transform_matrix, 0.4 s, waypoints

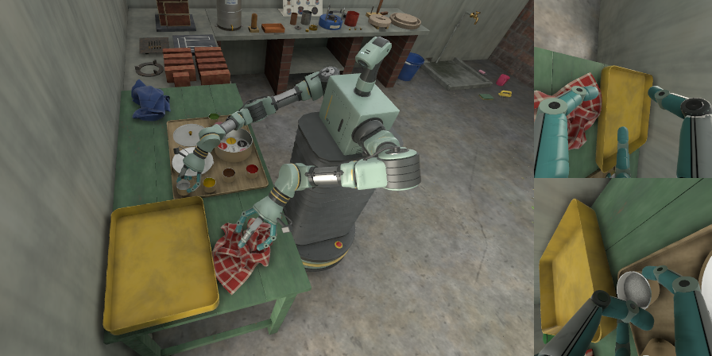R 764 3 62, 61 35 -71, -61 -35 -70, 56, tips 0 29 102, 35 19 147, -34 19 147. L 584 421 256, 64 34 -69, 48 53 70, 80, tips 0 48 147, 42 -24 147, -42 -24 147. Base. Camera 717 820 1038, -25 -60 -76, -95 28 9
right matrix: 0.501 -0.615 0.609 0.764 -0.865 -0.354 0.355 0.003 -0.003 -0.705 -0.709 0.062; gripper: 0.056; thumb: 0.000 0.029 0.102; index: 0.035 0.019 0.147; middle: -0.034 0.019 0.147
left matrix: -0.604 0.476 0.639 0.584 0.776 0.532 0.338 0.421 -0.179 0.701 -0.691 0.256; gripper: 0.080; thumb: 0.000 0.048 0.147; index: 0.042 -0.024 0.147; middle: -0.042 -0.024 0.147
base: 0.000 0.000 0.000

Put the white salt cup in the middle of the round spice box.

right matrix: 0.718 -0.493 0.490 0.661 -0.696 -0.510 0.506 -0.079 0.000 -0.705 -0.709 0.131; gripper: 0.041; thumb: 0.000 0.028 0.102; index: 0.027 0.018 0.146; middle: -0.027 0.017 0.145
left matrix: -0.604 0.476 0.639 0.583 0.777 0.531 0.339 0.420 -0.178 0.701 -0.690 0.256; gripper: 0.081; thumb: 0.000 0.049 0.147
